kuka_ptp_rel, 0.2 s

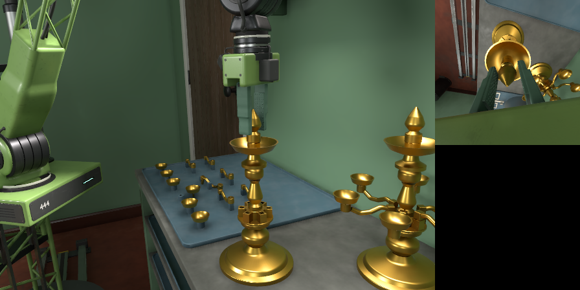R joints 14 30 93 -1 57 -170, 830 -199 1033, 0 -1 -100, 41 91 -1, 37. Torso joints 538. Base. Camera 937 -797 1170, -27 93 -25, 96 27 -5

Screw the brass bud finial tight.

GRIP(17.6)
